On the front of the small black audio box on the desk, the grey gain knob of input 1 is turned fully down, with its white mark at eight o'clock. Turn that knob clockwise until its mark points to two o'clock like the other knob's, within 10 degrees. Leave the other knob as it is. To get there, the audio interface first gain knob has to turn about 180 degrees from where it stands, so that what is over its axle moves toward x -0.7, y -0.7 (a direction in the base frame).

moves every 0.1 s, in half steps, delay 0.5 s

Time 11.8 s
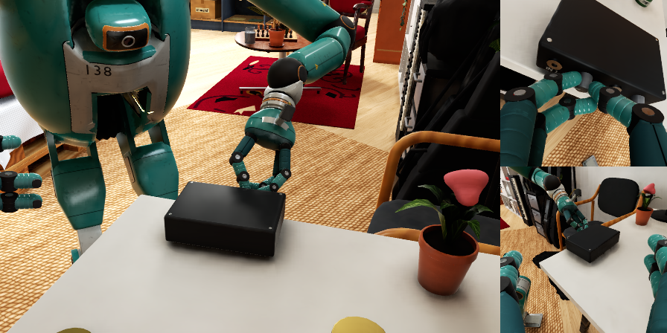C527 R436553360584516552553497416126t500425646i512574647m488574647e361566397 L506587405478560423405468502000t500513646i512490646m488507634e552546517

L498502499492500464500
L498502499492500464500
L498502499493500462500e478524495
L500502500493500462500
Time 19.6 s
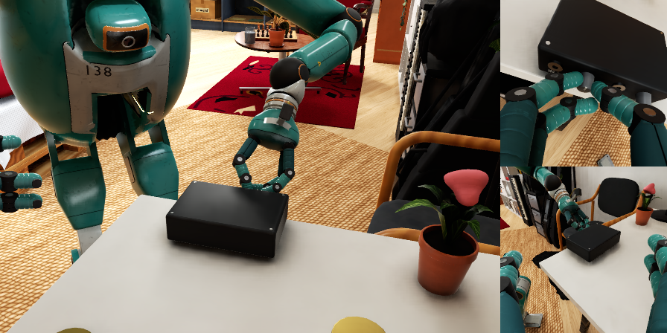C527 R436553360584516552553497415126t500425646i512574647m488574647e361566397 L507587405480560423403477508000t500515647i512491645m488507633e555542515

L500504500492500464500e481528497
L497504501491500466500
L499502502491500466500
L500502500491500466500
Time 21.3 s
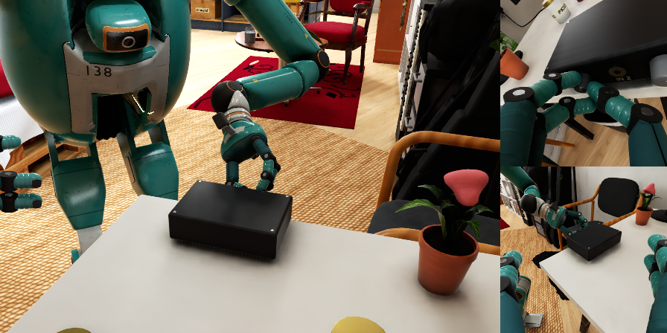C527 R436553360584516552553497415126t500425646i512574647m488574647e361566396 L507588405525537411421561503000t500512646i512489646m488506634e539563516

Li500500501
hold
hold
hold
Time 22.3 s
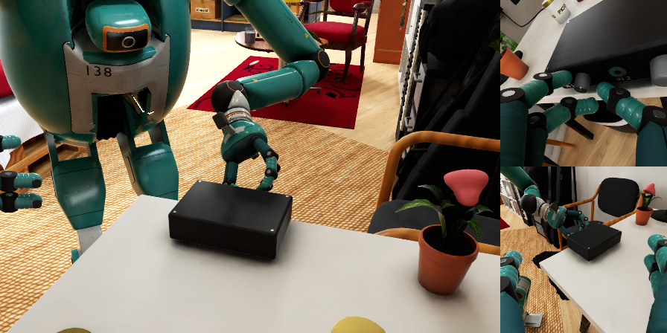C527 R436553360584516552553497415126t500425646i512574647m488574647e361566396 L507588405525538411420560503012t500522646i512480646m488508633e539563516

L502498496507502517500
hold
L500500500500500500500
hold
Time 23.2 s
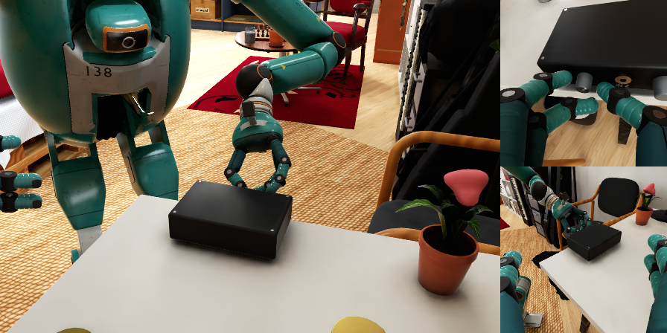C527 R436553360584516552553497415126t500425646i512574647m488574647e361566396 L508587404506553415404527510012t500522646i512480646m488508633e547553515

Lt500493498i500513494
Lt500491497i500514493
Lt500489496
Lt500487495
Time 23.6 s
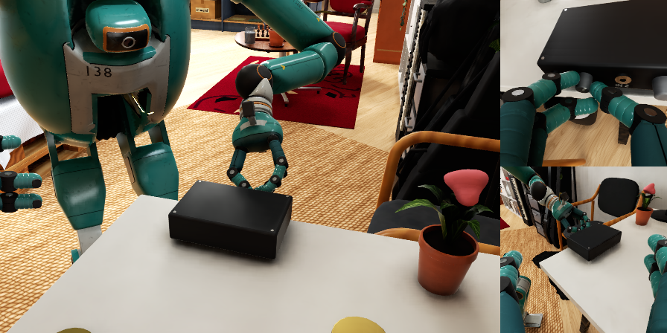C527 R436553360584516552553497415126t500425646i512574647m488574647e361566396 L508587404506553415404527509000t500515646i512488646m488507633e547553515

Lt500485494
hold
hold
hold
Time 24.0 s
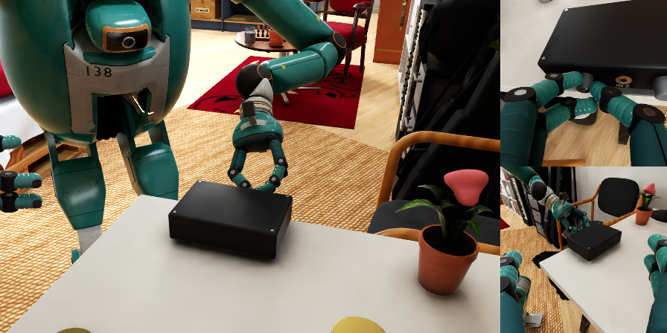C527 R436553360584516552553497415126t500425646i512574647m488574647e361566396 L508587404506552415404527509000t500514646i512490645m488507634e547553515

L500502500498500492500e498502499
L500502500496500482500
L500502500493500478500
L500502500492500477500
L500502500494500477500
L500502500495500479500
L500502500497500489500
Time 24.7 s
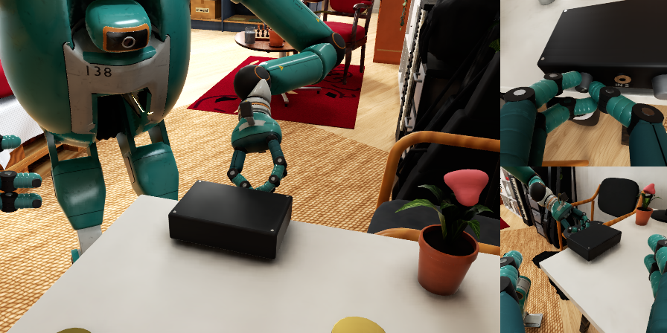C527 R436553360584516552553497415126t500425646i512574647m488574647e361566396 L508587404509551414405531509000t500513646i512490646m488507634e547554515

hold
hold
Lt500510499i500494499
Lt500507498
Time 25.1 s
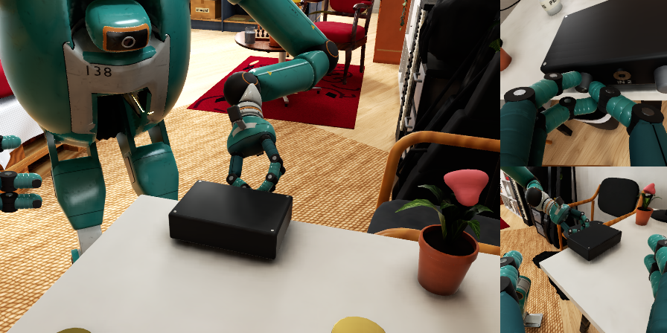C527 R436553360584516552553497415126t500425646i512574647m488574647e361566397 L508588405517545412412547507000t500513646i512490645m488507634e543558516

Lt500507497i500494499
Lt500508500i500493499
L500498500t500504501i500494501
Lt500502502i500496502
Lt500499501i500499502
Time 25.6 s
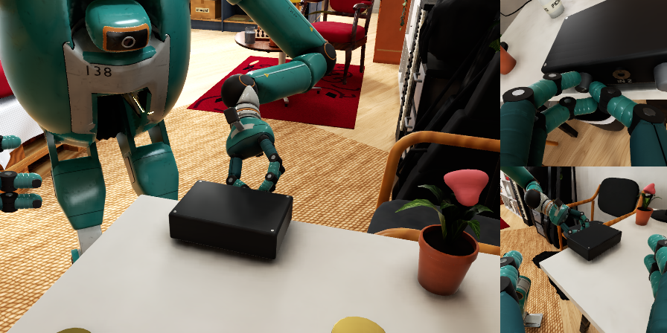C527 R436553360584516552553497416126t500425646i512574647m488574647e361566397 L508588404518543412414550507001t500516645i512488645m488507633e542559516

hold
Li500501501
hold
hold
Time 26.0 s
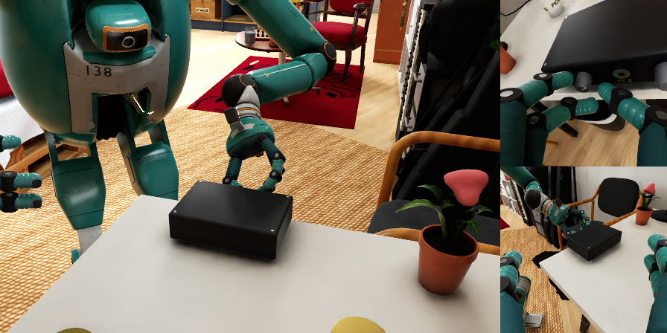C527 R436553360584516552553497416126t500425646i512574647m488574647e361566397 L508588405518543412414550507013t500524645i512481644m488508633e542559516

L503498506502500505500t500506500i500492500m500467513
L506496514504500514500t500511500i500487500m500460514
L507492524506500519500e524466519
L510490532507500524500t500507500m500481503e530456525
L512490536506500526500e529450534
L511488538507500524500e527448535
L509488534508500520500
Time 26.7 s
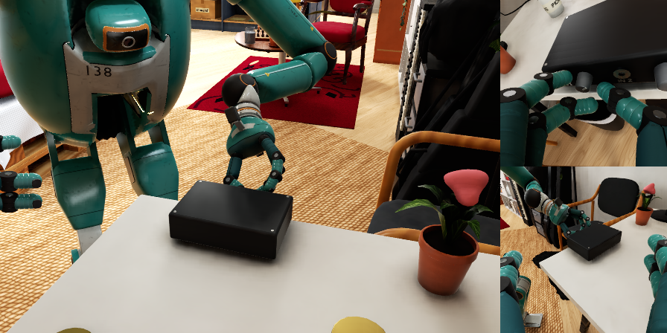C527 R436553360584516552553497415126t500425646i512574647m488574647e361566397 L508587405517544412413548507015t500524646i512479647m488503636e543558517

L508492527505500516500
L506494514
L502500505501500503500
hold
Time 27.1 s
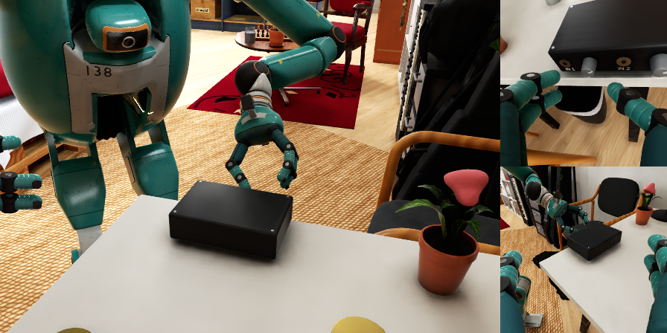C527 R436553360584516552553497415126t500425646i512574647m488574647e361566397 L510586412509551414406532509049t500534646i512468647m488468647e549549522

hold
hold
hold
hold
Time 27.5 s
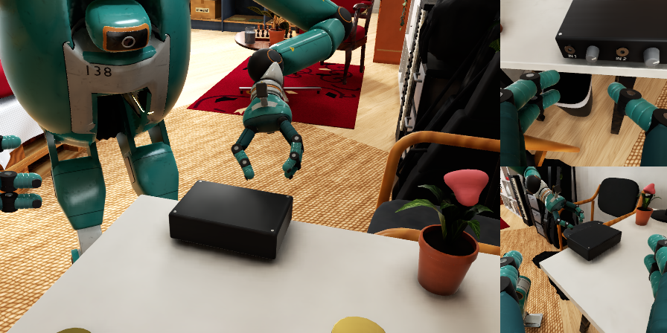C527 R436553360584516552553497415126t500425646i512574647m488574647e361566397 L512584418503554416403521510050t500534646i512467647m488467647e552541528

hold
hold
hold
hold
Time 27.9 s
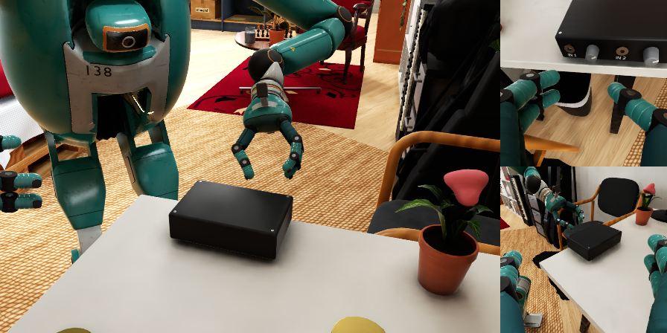C527 R436553360584516552553497415126t500425646i512574647m488574647e361566397 L512584418503554416403520510050t500534646i512467647m488467647e552541528

hold
hold
hold
hold
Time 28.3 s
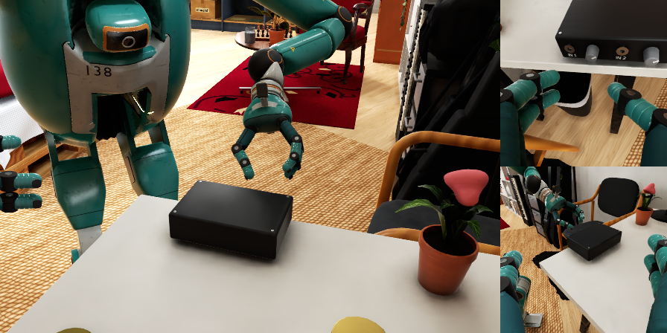C527 R436553360584516552553497415126t500425646i512574647m488574647e361566397 L512584418503554416403520510050t500534646i512467647m488467647e552541528

done
